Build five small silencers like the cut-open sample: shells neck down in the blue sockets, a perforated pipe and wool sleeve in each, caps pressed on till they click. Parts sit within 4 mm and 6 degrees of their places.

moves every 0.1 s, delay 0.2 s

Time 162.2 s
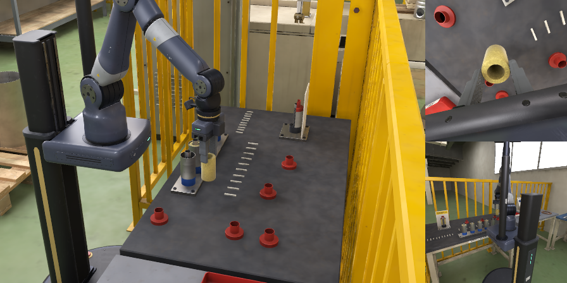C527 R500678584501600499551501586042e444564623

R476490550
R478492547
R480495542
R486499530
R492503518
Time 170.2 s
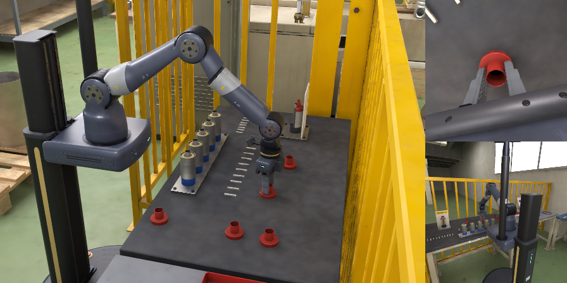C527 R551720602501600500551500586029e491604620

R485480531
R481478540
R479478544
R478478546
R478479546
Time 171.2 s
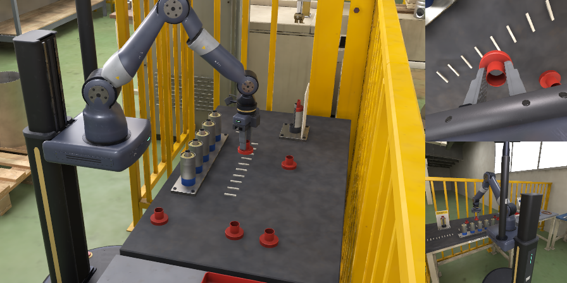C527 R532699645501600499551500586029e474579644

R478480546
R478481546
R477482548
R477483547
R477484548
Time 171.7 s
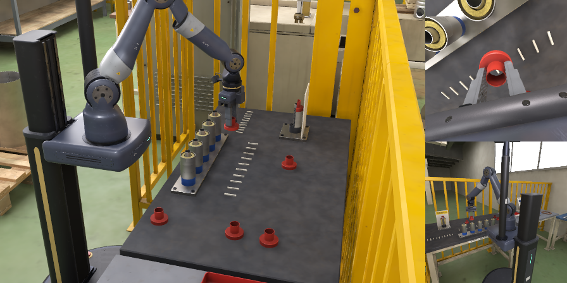C527 R520689671501600499551500586029e462571655

R478487547
R479493544
R482499538
R488505525
R494509512
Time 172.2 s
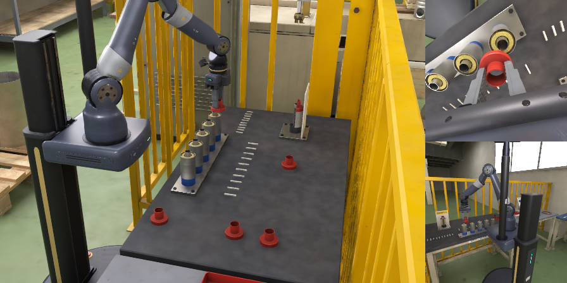C527 R509684695501600499551500586029e454569665

hold
R499502500
hold
hold
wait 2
R500499499
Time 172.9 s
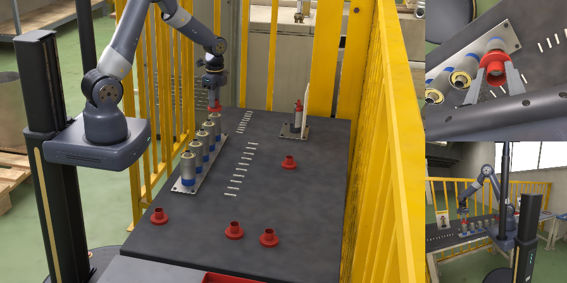C527 R508687699501600500551500586029e455571667

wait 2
R500499499
hold
R500500499
R499505499
R499509499
R499512499
R499513499
R499513499
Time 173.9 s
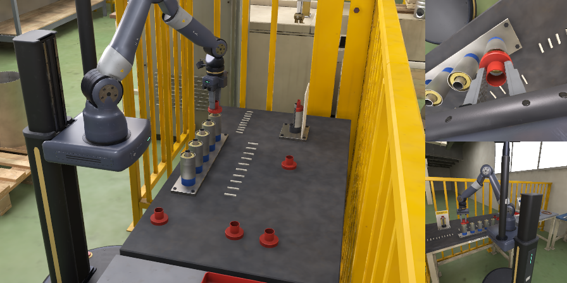C527 R508690699501600500551500586029e457572668

R499512499
R499510499
R500508499
R499509499
R499508499
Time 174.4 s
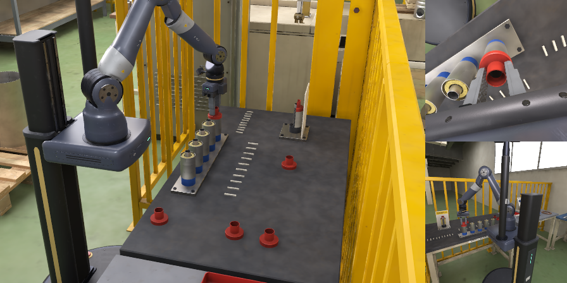C527 R508695699501600500551500586029e460574669

R499505499
R499501499
R499496499
R499493499
R500493499
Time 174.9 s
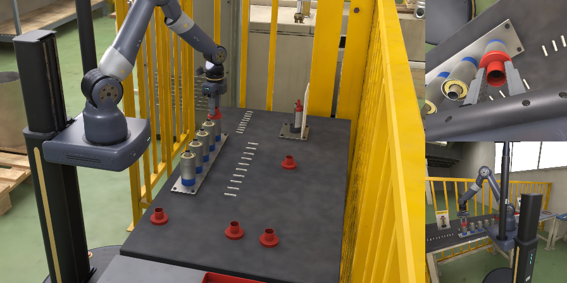C527 R508695699500600500551500586029e459574669

R500496499
hold
hold
R499502499
R499505499500501500510
R499504499500501500507
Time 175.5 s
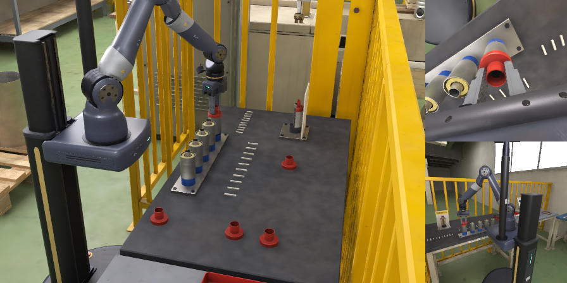C527 R508693699501600500551500586029e459573669

hold
hold
hold
R500494500
R500486500
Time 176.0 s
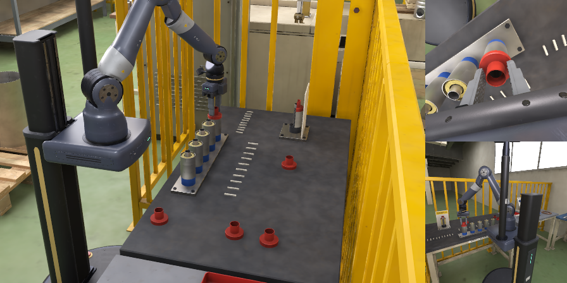C527 R508695698500600500551500586036e459574669

R500476499
R501471497500500500510
R509476492
R518487485
R529500478
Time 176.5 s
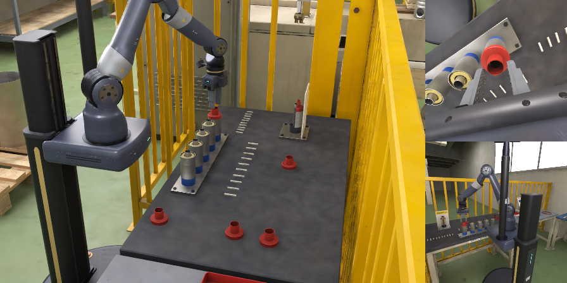C527 R509685698501600500551500586044e454570665

R537511472
R540517470
R540519470
R540519470
R540519470
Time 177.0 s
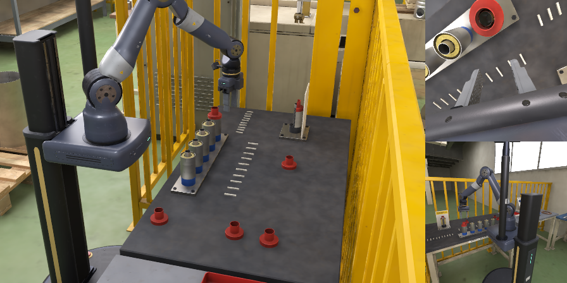C527 R527688685500600500551500586046e468577661

R539520470
R539520471
R540520470
R540519470
R539519471
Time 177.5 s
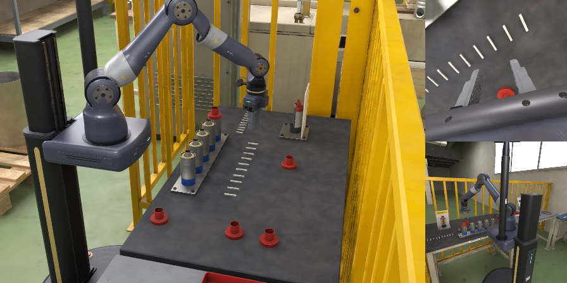C527 R549699669500600500551500586046e484591655

R539519470
R536517473
R532515476
R523511483
R514506489
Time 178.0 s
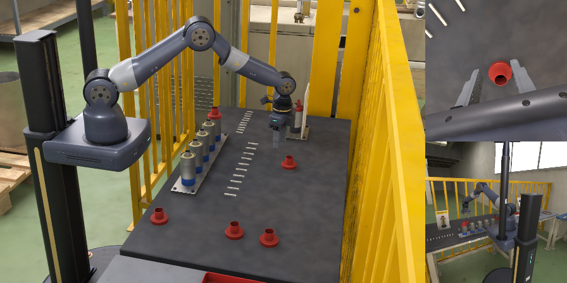C527 R570709653500600500551500586046e497610648

R506502495
hold
hold
hold
hold
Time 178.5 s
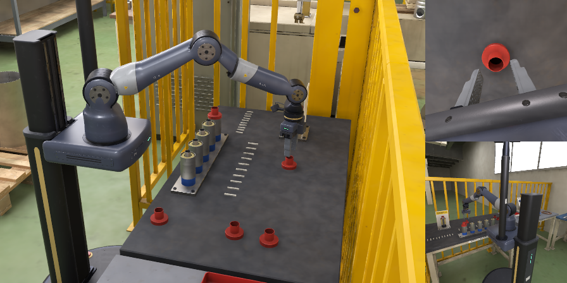C527 R575712649500600500551500586046e499615646

hold
R498499499
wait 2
R499499500
hold
R499500500
R499508499501499500500
R499516499
R499520499
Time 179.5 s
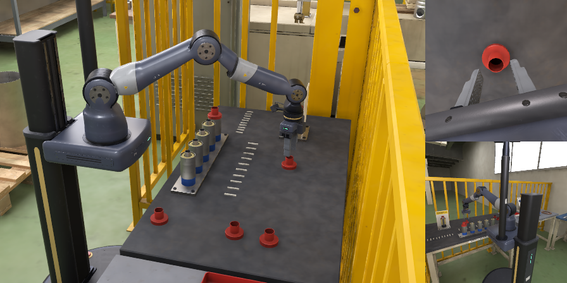C527 R575713650501600500551500586046e500616646

R499519500
R499513500
R500506499500500500460
R499501499500500500460
R498499500500500500460
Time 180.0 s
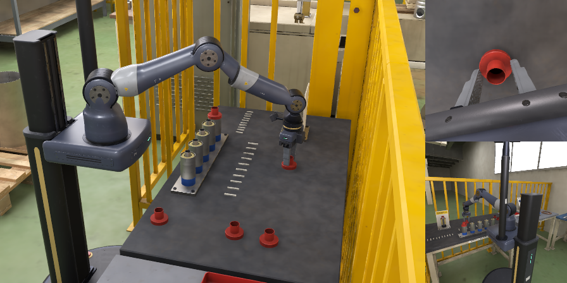C527 R575722650500600500551499586045e502621646

hold
hold
R499499499
hold
hold
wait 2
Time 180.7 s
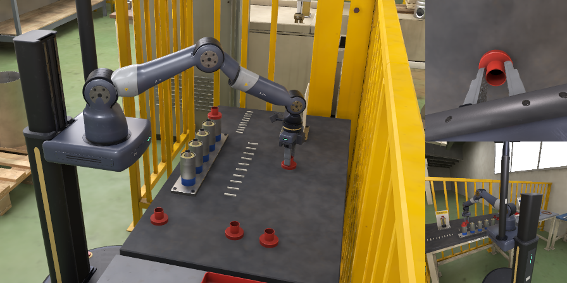C527 R575722650500600500551500586029e502621646

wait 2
R499493500
R498485500
R494472501
R489463503
R479458507
R469460510
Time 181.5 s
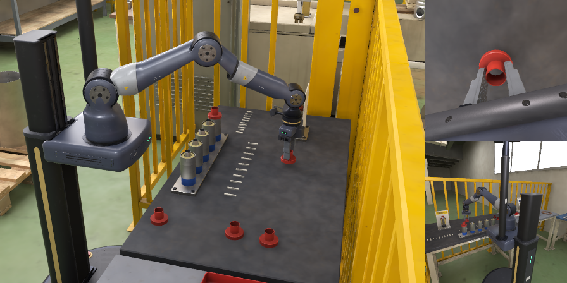C527 R573712650500600500551499586029e498612646

R461465513
R456471516
R454477517
R452481517
R450484518
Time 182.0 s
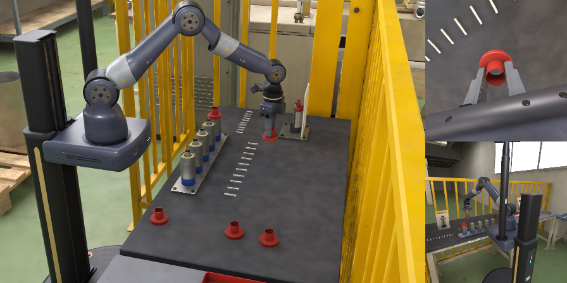C527 R553695658501600500551499586029e483588650

R450486518
R449488518
R449489518
R450490518
R450491517
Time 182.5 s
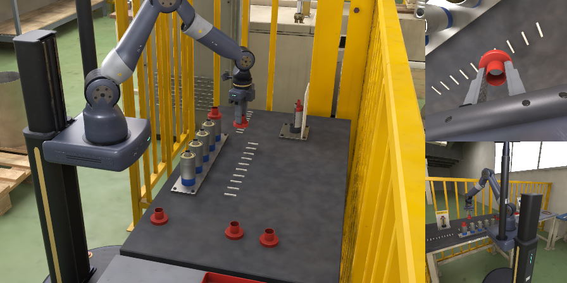C527 R526688669501600500551500586029e464573654

R453494516
R459497514
R472501510
R484504505
R493503502
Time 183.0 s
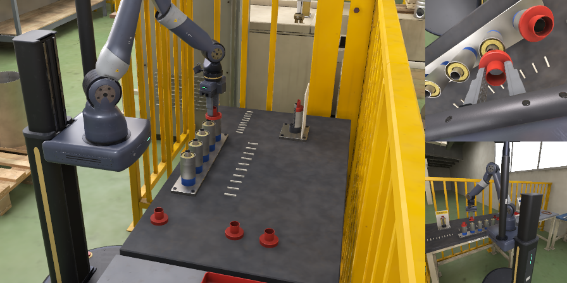C527 R504686677501600500550500586029e450566656

hold
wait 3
R500500499
hold
R500500499
hold
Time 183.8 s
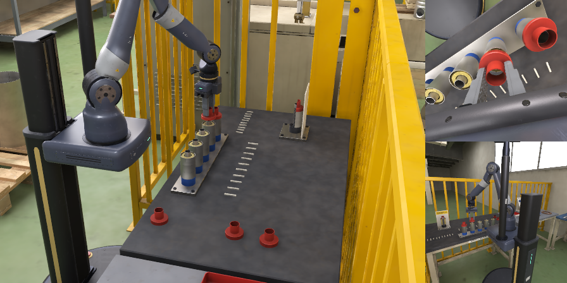C527 R502687678500600500551500586029e450566656

hold
R500504499
R500510499
R499513499
R499513499
R499513499
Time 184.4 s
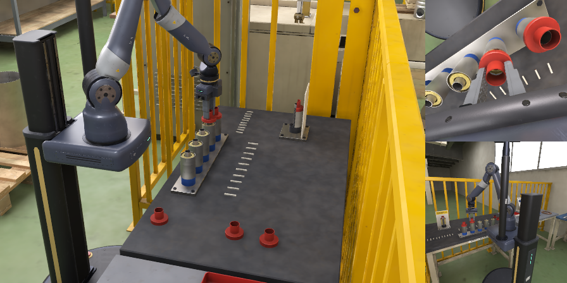C527 R503691678500600500551500586028e453567657

R499513499
R499510499
R499508500
R499509500
R499508499
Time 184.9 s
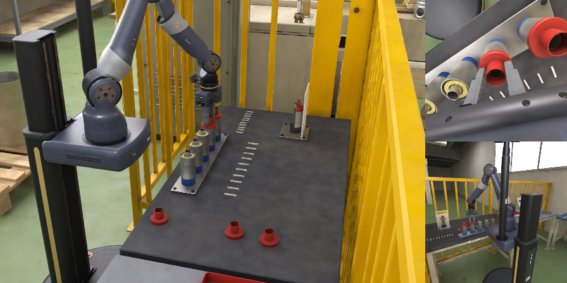C527 R503695678500600500550500586029e456569659

R499505499
R499500499
R499496500
R499493500
R500493499
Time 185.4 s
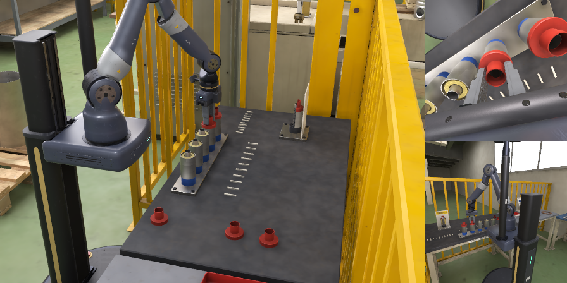C527 R502695678500600500551500586028e455569659

hold
R499498499
hold
hold
R500502499
R500506499500500500510
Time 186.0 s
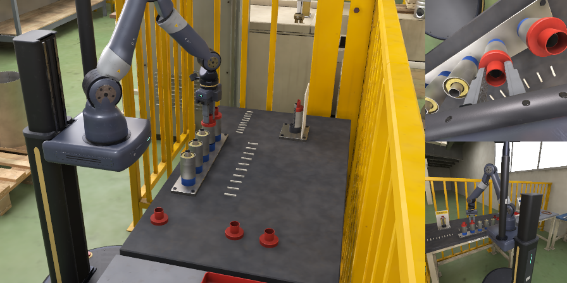C527 R502694678500600500551500586028e455568658

R499505499500500500508
hold
hold
R500498500
R500493500
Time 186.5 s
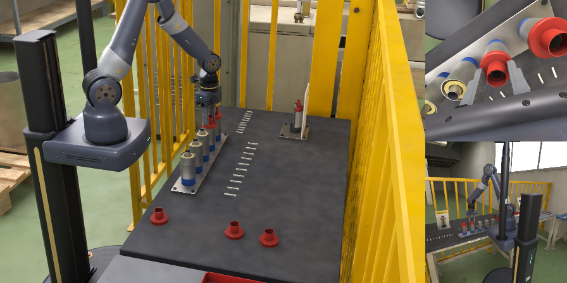C527 R502695678500600500551500586036e456569659

R499486499
R499476498
R498469495500500500510
R494472483
R490482470
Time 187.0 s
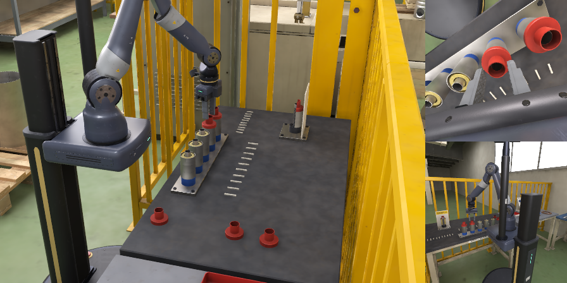C527 R502686677500600500551500586037e449565656

R486492458
R484500451
R483505447
R482507446
R482507447
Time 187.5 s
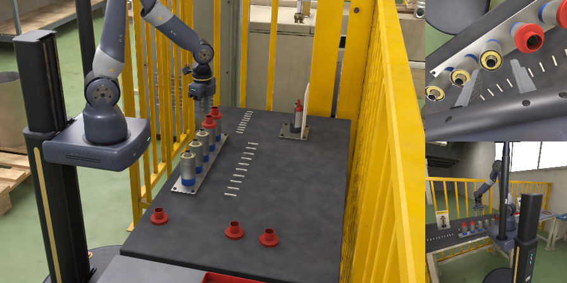C527 R495682655500600501551499586046e439561646

R483507447
R483507447
R483508446
R483508447
R482508446
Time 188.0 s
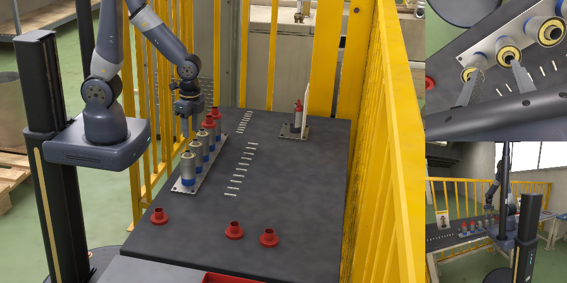C527 R485686627500600501551499586046e436560637

R482507446
R483507447
R484507447
R483508447
R483508447
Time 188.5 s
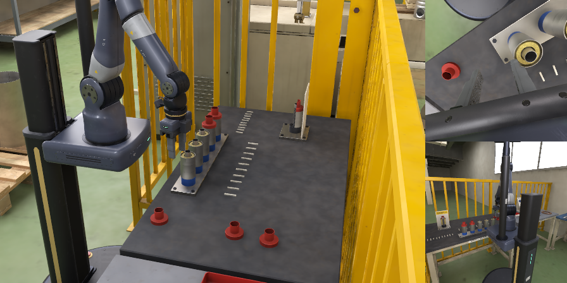C527 R476690599500600501551499586046e437562626

R483510446
R484518450
R486527455
R490535467
R494539479
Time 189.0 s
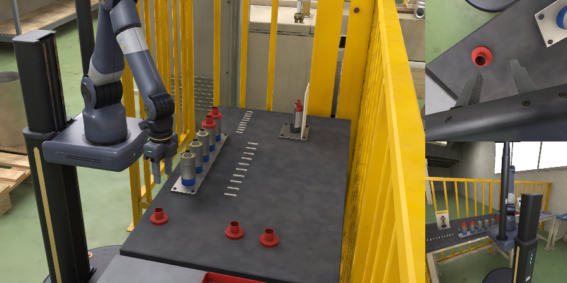C527 R467698573500600501551499586046e440568608

R497532491
R499520497
R499509500
R500503500
hold
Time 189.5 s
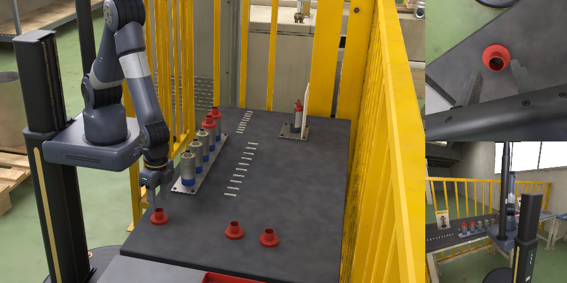C527 R465712567500600500550500586046e446577595

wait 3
R499499501
hold
hold
R500500501
hold
hold
R499508500
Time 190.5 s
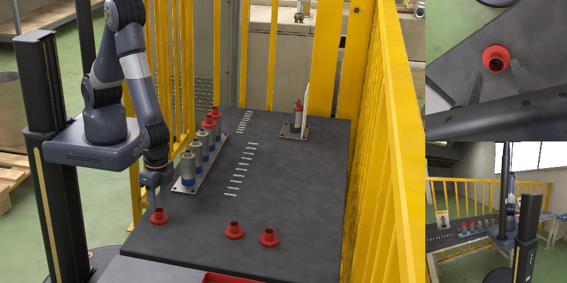C527 R465712567500600500551500586046e446577596

R499517500
R500521500
R500520500499500499500
R500514500
R500507500500500500460
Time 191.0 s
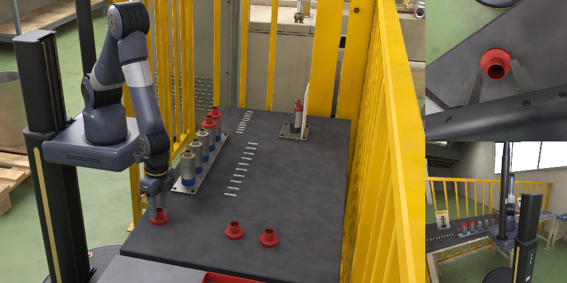C527 R465720567500600500550500586046e449582590

R500502500500500500460
R499500501500500500460
hold
hold
hold
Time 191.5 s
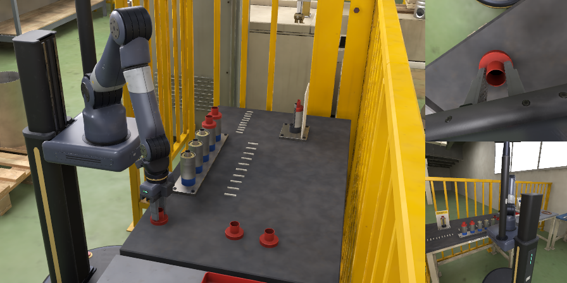C527 R465722567500600500551500586027e450584589

R500493500
R500485501
R501472504
R502462508
R504456515
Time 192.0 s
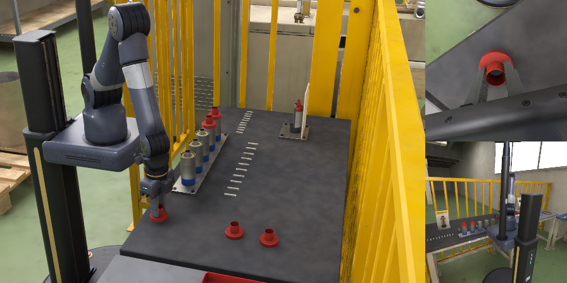C527 R465716568500600500551500586027e448579593

R507455524
R510459533
R513465538
R515471543
R515477547
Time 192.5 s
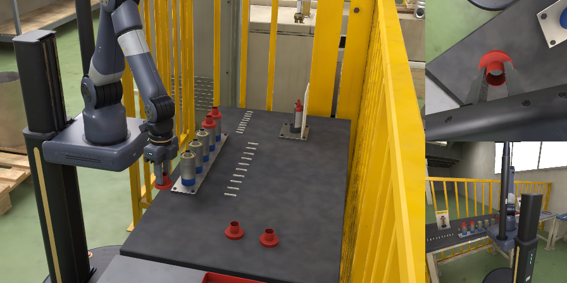C527 R470694581500600499551501586027e439565616

R516482549
R517485549
R517488551
R517491550
R517493550
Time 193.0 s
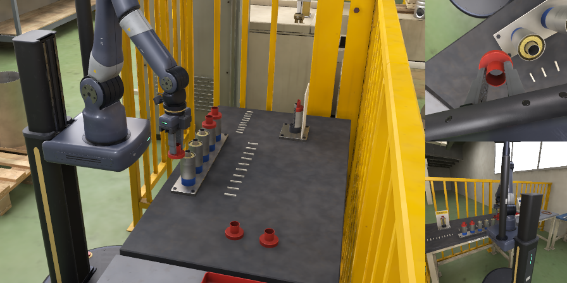C527 R479684608500600499551501586027e432560633

R517494551
R517495551
R517497551
R518499551
R518502551
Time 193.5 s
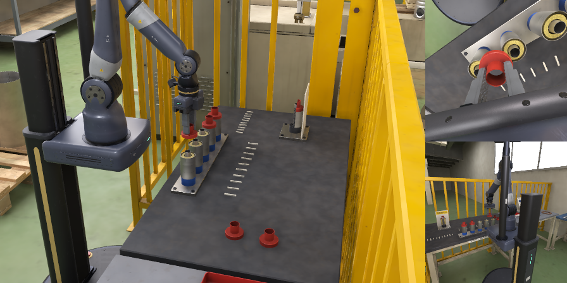C527 R488681635500600499551501586027e432559640

R516507547
R513511540
R509513526
R505513511
R502508503
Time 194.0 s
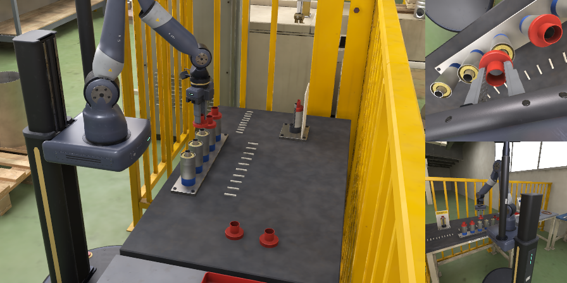C527 R496685657500600499551501586027e442562647

hold
hold
R499500499
R499501499
R500505499
R500510499
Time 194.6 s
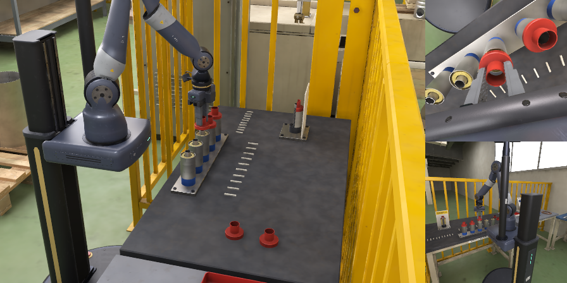C527 R496687658500600500551500586027e444563648

R500513499
R500513499
R499513499
R499512499
R499511499
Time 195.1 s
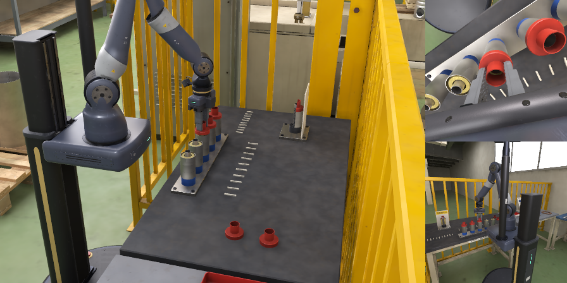C527 R497693658500600500551500586027e450565649

R499509499
R499509500
hold
R499505500
R499501500
R499497500
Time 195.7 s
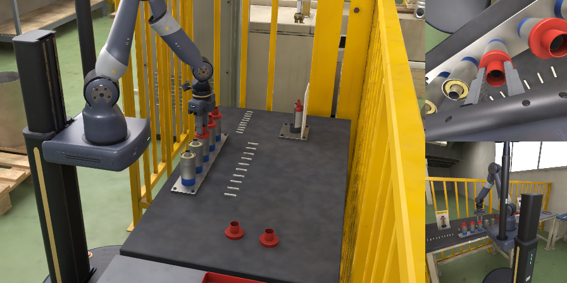C527 R497695658501600500550500586027e452566649

R499493500
hold
R499496499
hold
hold
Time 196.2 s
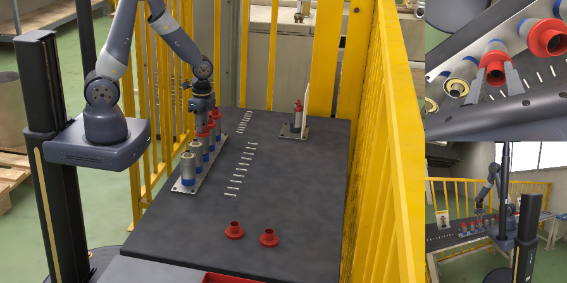C527 R497694658501600500551500586027e450565649

R500503499
R500506499500500500510
R500504500500500500509
R499500500
hold
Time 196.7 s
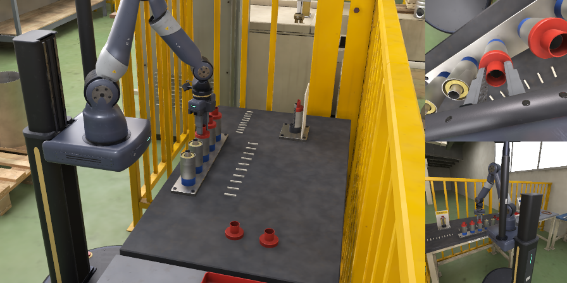C527 R497695658501600500551500586036e452566649

R499499499
R499494499
R499486499
R500476499
R500471496500500500510
R503475485
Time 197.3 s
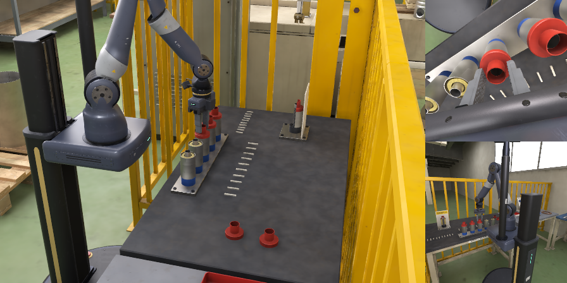C527 R496691658500600500550500586036e447563648

R506486473
R509499461
R511507452
R512513449
R512515449
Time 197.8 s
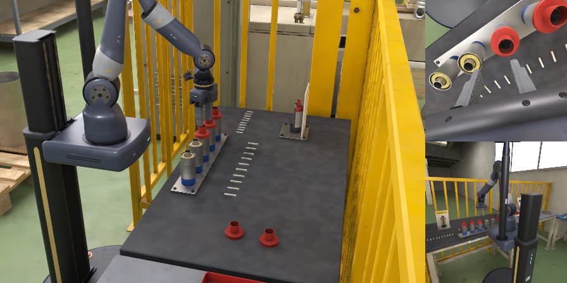C527 R500684644501600500550500586046e444562642

R512516448
R511516448
R512516448
R512516448
R512516449
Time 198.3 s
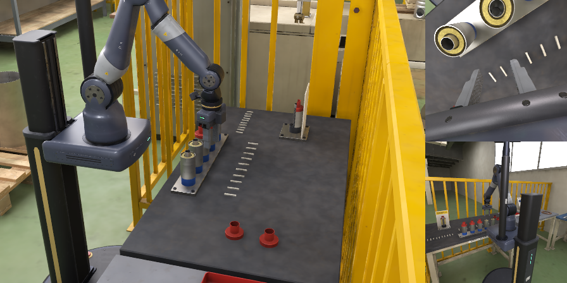C527 R506692617500600500551500586046e456568629

R512516449
R512516448
R512516448
R512516448
R512516449
